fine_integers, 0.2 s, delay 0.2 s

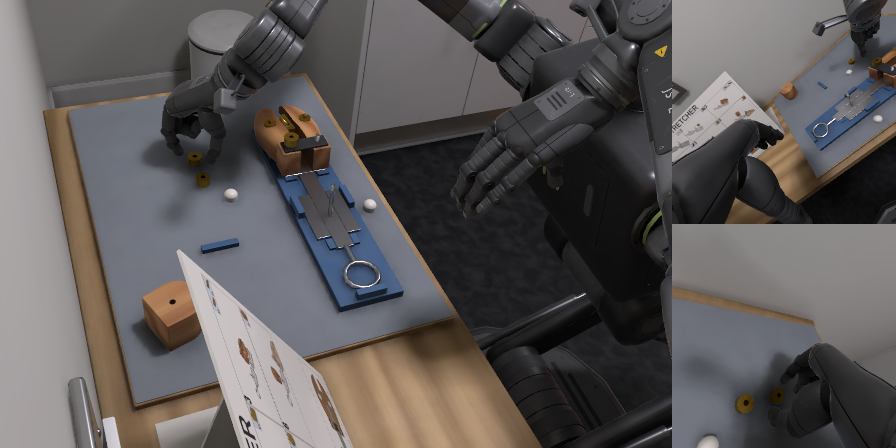R 609 -228 35, 1 0 -100, 83 -56 1, 20, tips 15 23 124, 15 72 126, 7 44 74, -10 40 66, -22 39 60. L 310 105 208, 0 0 -100, -100 0 0, 96, tips 15 12 123, 21 -106 124, 4 -106 125, -13 -107 122, -28 -104 102. Camera 715 605 718, -27 -66 -70, -95 30 9
60935,-22813,3513,27674,14801,113,1977,1469,2281,12406,1526,7156,12555,656,4362,7396,-987,4013,6614,-2154,3913,5978,31016,10547,20843,22232,-22194,0,9600,1508,1200,12308,2108,-10567,12423,400,-10621,12530,-1252,-10689,12154,-2813,-10438,10221

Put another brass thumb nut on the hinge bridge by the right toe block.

60941,-22795,2785,27649,14817,122,1992,1481,2264,12407,1521,7141,12552,653,4377,7404,-989,4019,6628,-2147,3955,5911,31040,10606,20834,22231,-22189,-7,9600,1508,1199,12309,2108,-10565,12424,400,-10619,12530,-1252,-10690,12154,-2812,-10437,10222
